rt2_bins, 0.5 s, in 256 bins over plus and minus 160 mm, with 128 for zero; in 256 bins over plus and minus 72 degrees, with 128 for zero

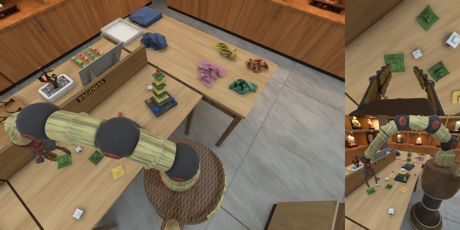R 729 182 874, -2 -1 -100, -70 -71 2, 68. Base. Camera 11 135 1832, 21 -45 -87, -90 -43 1

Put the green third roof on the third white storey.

0 144 144 106 128 128 131 122 128 128 128
